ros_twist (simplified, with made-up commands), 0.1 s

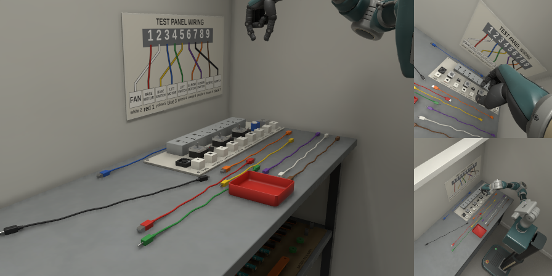R 494 -185 367, 0 0 -100, 100 0 0, 13, tips 15 27 125, 15 66 126, 6 43 74, -10 40 66, -21 39 59. Base. Camera 13 854 399, 51 -81 -28, -85 -53 1

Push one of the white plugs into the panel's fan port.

twist: {linear: {x: -0.003, y: 0.023, z: -0.029}, angular: {x: -0.01, y: 0.05, z: 0.00}}
gripper: {position: 0.013}
thumb: {thumb_x: 0.000, thumb_y: 0.000, thumb_z: 0.000}
index: {index_x: 0.000, index_y: 0.000, index_z: 0.000}
middle: {middle_x: 0.000, middle_y: 0.000, middle_z: 0.000}
ring: {ring_x: 0.000, ring_y: 0.000, ring_z: 0.000}
little: {little_x: 0.000, little_y: 0.000, little_z: 0.000}
cmd_vel: {linear: {x: 0.000, y: 0.000}, angular: {z: 0.00}}
